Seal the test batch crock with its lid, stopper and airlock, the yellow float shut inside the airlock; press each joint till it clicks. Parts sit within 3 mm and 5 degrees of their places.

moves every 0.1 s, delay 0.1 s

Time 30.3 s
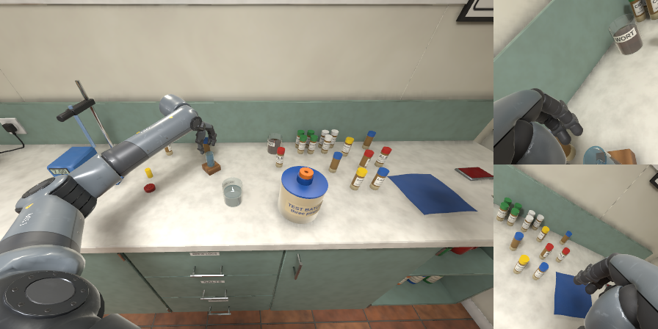C539 R617540309500600500536500593096t517487622i529606623m506607625r482607621e610509197 L461604411500600500461500408050t517487623i527420624m506420625r487460567e409572311 E521539

L501519500
L500518500t500497500i500503500m500503500
L500513500t500491500i499508500m500508500
L500508500t500488500i499512500m500512500
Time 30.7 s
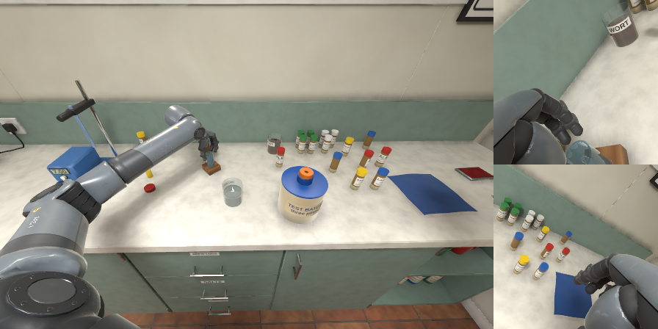C539 R617540309500600500536500593096t517487622i529606623m506607625r482607621e610509197 L461613411500600500461500408047t517485624i526422624m506421625r487460567e410575310 E521539

L501504499t500489500i499511500m500512500
Lt500490500i499511500m500512500
Lt500499500i500501500m500501500
Lt501490497i500503498m500501498r500500498
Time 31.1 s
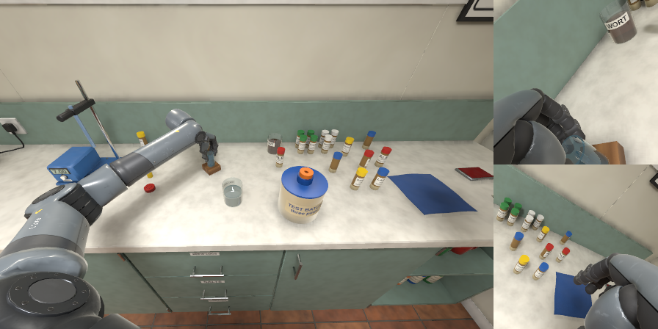C539 R617540309500600500536500593096t517487622i529606623m506607625r482607621e610509197 L461614411500600500461500408028t516477624i525432625m506434625r487460567e410576310 E521539

Lt502482495i500506498m500504497r500500497
Lt502487497i500506499m500504498r500500497
Lt502487497i499510498m500507498r500500497
Lr500500497
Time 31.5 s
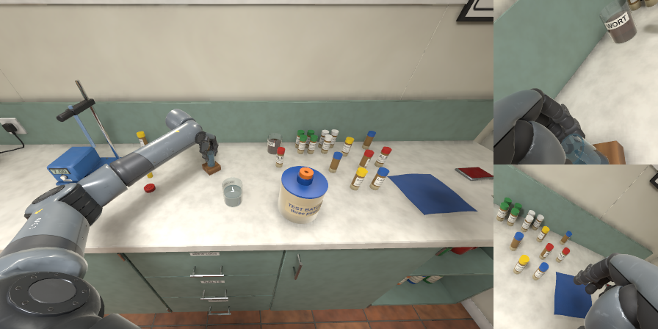C539 R617540309500600500536500593096t517487622i529606623m506607625r482607621e610509197 L461614411500600500461500408026t516474623i526430625m506433624r487459564e410576310 E521539

Lr500500497
Lr500500497
L500499500
L500495500r500499497
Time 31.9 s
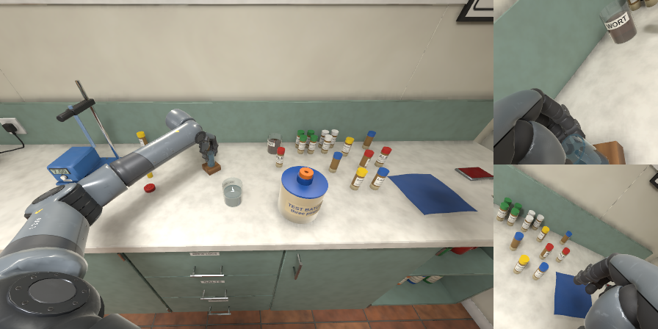C539 R617540309500600500536500593096t517487622i529606623m506607625r482607621e610509197 L461614411500600500461500408026t517475623i526431625m506434624r487459560e410576310 E521539

L500488500
L500477500
L501467499500501500500r500499499
L507458496500503500500
